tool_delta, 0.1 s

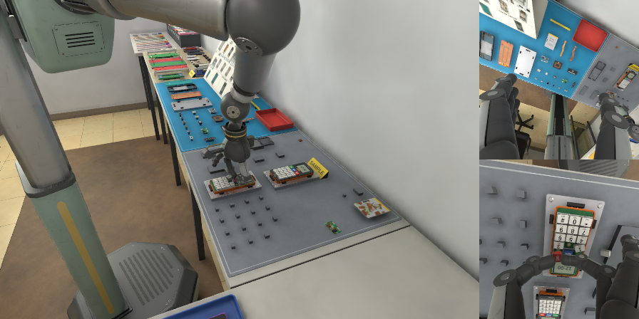R -9 516 661, 0 100 1, -53 0 85, 6, tips 0 -14 129, 23 95 135, 0 9 130, -23 98 133. L -59 127 1158, 0 100 0, 65 0 -76, 126, tips 0 76 145, 23 -74 147, 0 -74 147, -23 -74 147. Base. Camera 557, 0 56 83, 100 0 0

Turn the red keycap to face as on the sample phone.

R500499499500499454497t500501499i500500500m500498499r500500500 L500500500500500500500 B500500500
